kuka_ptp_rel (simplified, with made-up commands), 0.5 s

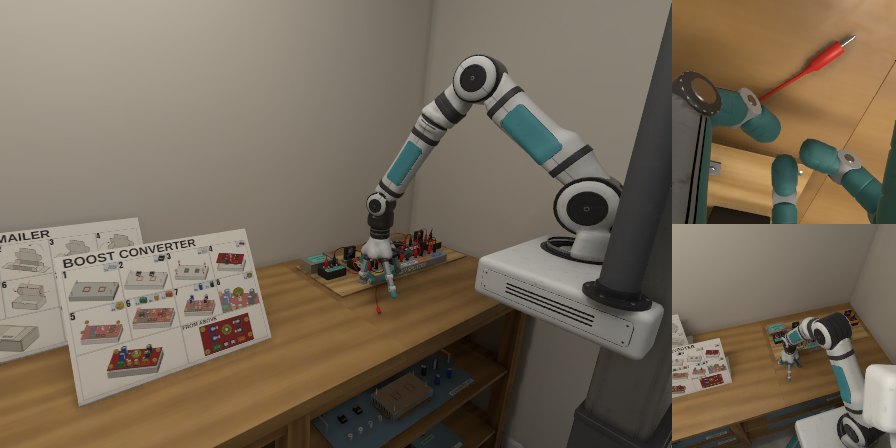R joints -14 41 109 -4 31 -35, 544 109 82, 0 -4 -100, 61 79 -3, 21, tips 0 -18 131, 110 -36 132, 11 15 131, -11 15 131, -111 -36 130. Torso joints 814. Base. Camera -201 865 570, 76 -59 -28, -61 -79 4

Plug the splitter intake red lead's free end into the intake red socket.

PTP_REL {A1 -3.26, A2 3.60, A3 3.26, A4 1.84, A5 -6.58, A6 -2.56}
GRIP(21.2)
SET_thumb({thumb_x 0.0, thumb_y -1.3, thumb_z 2.2})
SET_index({index_x 1.0, index_y 0.2, index_z -0.7})
SET_middle({middle_x 0.2, middle_y 0.2, middle_z 1.1})
SET_ring({ring_x -1.1, ring_y 0.8, ring_z 2.0})
SET_little({little_x -1.1, little_y -0.3, little_z -1.5})
